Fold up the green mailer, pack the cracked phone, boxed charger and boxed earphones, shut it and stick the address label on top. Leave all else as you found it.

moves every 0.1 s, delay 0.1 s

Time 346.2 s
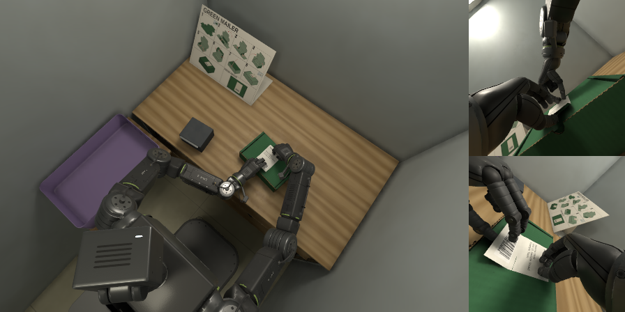C572 R553781341493599514455485588005t512530605i520549605m505548605r492534556l482533550e544738247 L534779328553569549449572454020t513477605i520445605m505445605r492466555l482467550e429752323

L483498485
Rt499495501 L483498486e484509492
L488499490e487509492
hold
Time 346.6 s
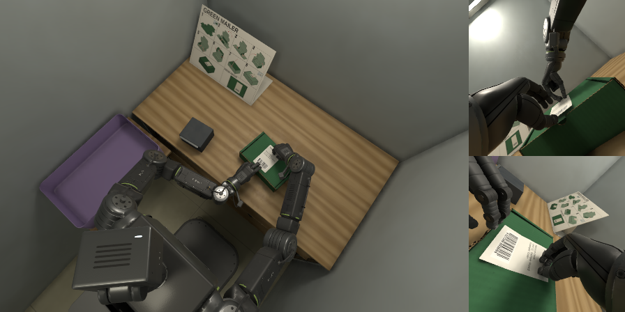C572 R553781342493599514455485588005t512530605i520549605m505548605r492534556l482533550e544738247 L529778323554569549449572453020t513477605i520445605m505445605r492466555l482467550e424754321

hold
Rt499495500
hold
hold
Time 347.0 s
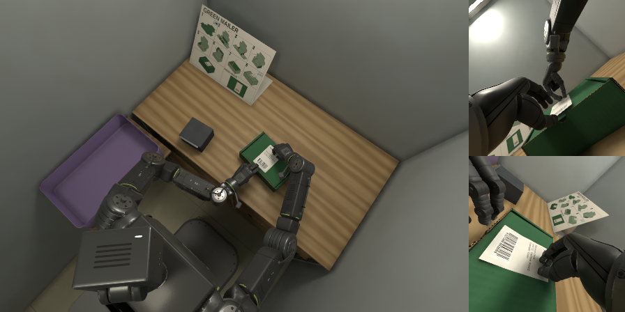C572 R553782342493599514455485588006t513530604i520549605m505548605r492534556l482533550e544738247 L528778322554569549449572454020t513477605i520445605m505445605r492466555l482467550e424755321

R499503499 L498493500
R498497498 L495485501t500503499i500497500m500497500e493499502
R492495493 L490475505t500508499i500491500m500491500e488495506
R487495488 L484470510t500512500i500488500m500488500
